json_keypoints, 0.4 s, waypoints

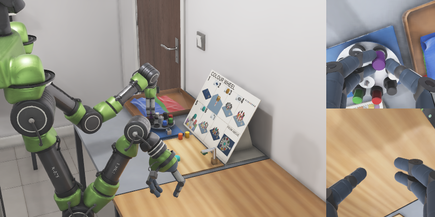R 446 -324 142, 9 0 -100, -77 64 -7, 40, tips 0 -29 145, 12 27 146, -12 28 147. L 656 421 77, 0 0 -100, 40 92 0, 11, tips 0 14 146, 12 -14 147, -12 -13 147. Base. Camera 15 -1468 972, 32 86 -40, 93 -36 -2
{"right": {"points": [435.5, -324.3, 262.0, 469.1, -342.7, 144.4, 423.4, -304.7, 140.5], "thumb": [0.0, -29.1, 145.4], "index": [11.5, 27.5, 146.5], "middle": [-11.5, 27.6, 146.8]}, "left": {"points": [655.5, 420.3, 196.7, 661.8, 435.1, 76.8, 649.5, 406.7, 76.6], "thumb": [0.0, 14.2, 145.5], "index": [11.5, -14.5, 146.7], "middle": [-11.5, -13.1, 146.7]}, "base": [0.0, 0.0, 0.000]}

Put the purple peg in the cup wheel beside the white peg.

{"right": {"points": [435.3, -324.5, 262.0, 469.0, -342.5, 144.5, 423.4, -304.5, 140.6], "thumb": [0.0, -28.8, 145.4], "index": [11.5, 26.9, 146.4], "middle": [-11.5, 27.1, 146.7]}, "left": {"points": [657.2, 420.6, 191.1, 661.3, 430.3, 71.1, 653.4, 412.0, 71.0], "thumb": [0.0, 8.3, 143.6], "index": [11.5, -10.3, 145.4], "middle": [-11.5, -9.3, 145.5]}, "base": [0.0, 0.1, 0.000]}
